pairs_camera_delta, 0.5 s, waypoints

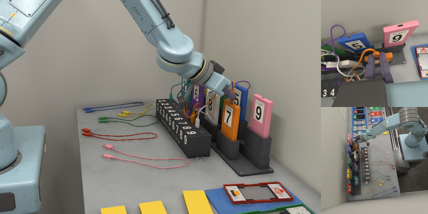R 182 -36 874, 77 51 39, 27 31 -91, 11. Base. Camera 1212, 3 -95 -31

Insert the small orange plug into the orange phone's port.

position x=+0 y=-10 z=-3 rotation rx=+0.1 ry=+0.0 rz=+0.2 grip=-11 | base forward=+0 left=+0 turn_left=+0.0
